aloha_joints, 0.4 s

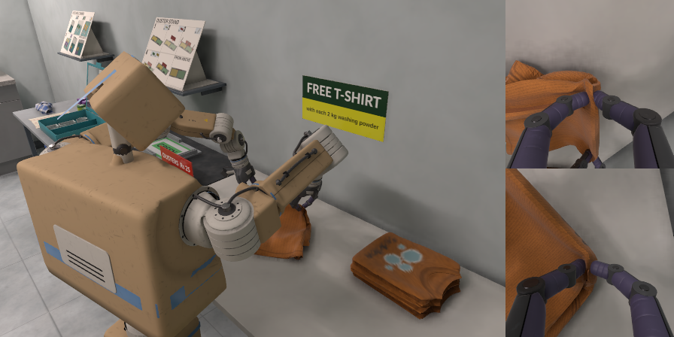R joints 107 12 -135 65 -28 25 -173, 579 -131 872, 26 34 -90, 88 -46 8, 1, tips 0 -11 145, 0 7 143. L joints 104 -7 -124 54 -49 26 -2, 534 30 873, 16 -23 -96, 95 28 9, 0, tips 0 10 145, 0 -7 144. Torso joints 452. Base. Camera -428 -670 1579, 72 53 -44, 57 -82 -5
[1.822, -0.113, -2.163, 0.944, -0.853, 0.462, -0.043, 0.00, 0.000, 0.010, 0.145, 0.000, -0.007, 0.144, 1.870, 0.202, -2.348, 1.143, -0.494, 0.432, -3.021, 0.01, 0.000, -0.011, 0.145, 0.000, 0.007, 0.143, 0.452, 0.000, 0.000, 0.000]

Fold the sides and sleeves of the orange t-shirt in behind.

[1.750, -0.175, -2.253, 0.736, -0.800, 0.548, -0.101, 0.00, 0.000, -0.015, 0.130, 0.000, 0.026, 0.122, 1.793, 0.107, -2.425, 0.940, -0.407, 0.513, -2.994, 0.00, 0.000, 0.014, 0.130, 0.000, -0.024, 0.123, 0.450, 0.000, 0.000, 0.001]
